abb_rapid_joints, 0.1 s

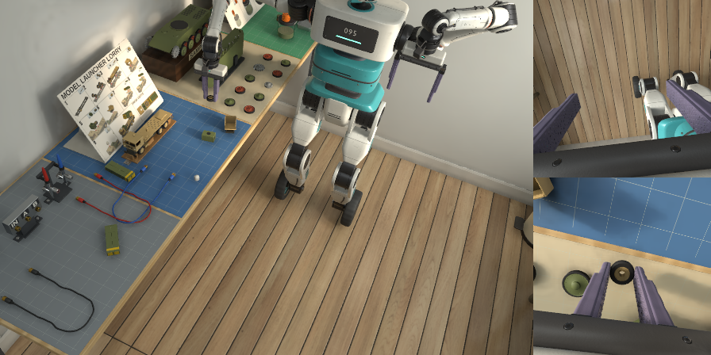R joints 67 95 -91 110 -97 67 11, 313 -492 823, 0 0 -100, 9 -100 0, 35. L joints -12 130 40 111 135 -95 42, 339 281 1184, 0 0 -100, 0 -100 0, 128. Torso joints 377. Base. Camera 1807 325 2191, -64 -22 -74, -41 91 9
T_ROB_R: MoveAbsJ [66.5,94.8,-90.9,109.8,-96.6,66.6,11.2], vmax, fine, tool0;
T_ROB_R: g_MoveTo 34.7;
T_ROB_L: MoveAbsJ [-11.7,130.2,40.4,111.0,135.3,-94.6,41.9], vmax, fine, tool0;
T_ROB_L: g_MoveTo 128.0;
Set_torso [376.7];
Set_base [0.0,0.0,0.0];

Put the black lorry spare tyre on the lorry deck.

T_ROB_R: MoveAbsJ [68.8,94.4,-86.8,106.8,-93.5,72.4,8.5], vmax, fine, tool0;
T_ROB_R: g_MoveTo 25.3;
T_ROB_L: MoveAbsJ [-11.8,130.3,40.4,110.9,135.3,-94.6,41.8], vmax, fine, tool0;
Set_base [0.1,0.0,0.0];
